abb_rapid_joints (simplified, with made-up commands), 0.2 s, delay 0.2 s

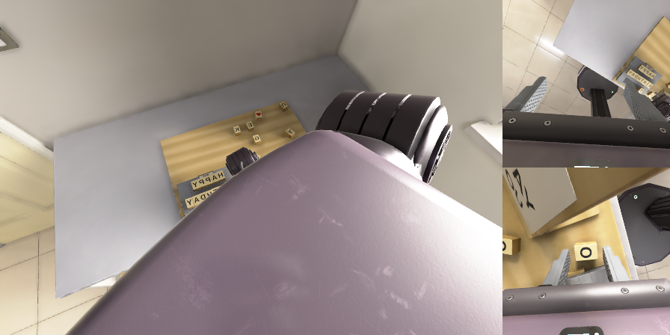R joints -27 21 -20 116 49 -96 109, 253 -267 52, -14 -15 -98, -74 67 0, 46. L joints 144 14 -140 74 -81 57 130, 545 191 542, 0 0 -100, 0 -100 0, 110. Torso joints 869. Base. Head -50 64. Camera 94 -49 759, 28 -34 -90, -77 -64 0
T_ROB_R: MoveAbsJ [-27.2,21.4,-19.6,115.7,49.2,-96.0,109.1], v10, fine, tool0;
T_ROB_R: g_MoveTo 46.0;
T_ROB_L: MoveAbsJ [144.3,14.4,-139.6,74.0,-81.0,57.3,130.0], v10, fine, tool0;
T_ROB_L: g_MoveTo 110.0;
Set_torso [869.3];
Set_base [0.0,0.0,0.0];
Set_head [-50.3,63.5];

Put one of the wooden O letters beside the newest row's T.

T_ROB_R: MoveAbsJ [-27.3,18.4,-18.4,112.8,49.0,-93.0,107.0], v60, fine, tool0;
Set_base [0.0,0.1,0.0];
Set_head [-50.1,63.5];
